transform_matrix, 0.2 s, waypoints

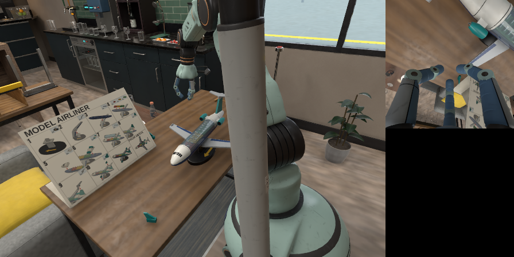R 460 -283 195, 5 6 -100, -10 99 6, 29, tips 0 -22 147, 20 12 146, -20 11 146. Base. Camera -158 463 631, 52 -66 -54, -80 -60 -5
matrix: -0.993 -0.104 0.052 0.460 -0.101 0.993 0.062 -0.283 -0.058 0.057 -0.997 0.195; gripper: 0.029; thumb: 0.000 -0.022 0.147; index: 0.020 0.012 0.146; middle: -0.020 0.011 0.146
base: 0.000 0.000 0.000

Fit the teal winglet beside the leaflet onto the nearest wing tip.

matrix: -0.992 -0.098 0.074 0.502 -0.090 0.990 0.109 -0.243 -0.084 0.101 -0.991 0.169; gripper: 0.022; thumb: 0.000 -0.019 0.146; index: 0.017 0.010 0.145; middle: -0.017 0.010 0.146
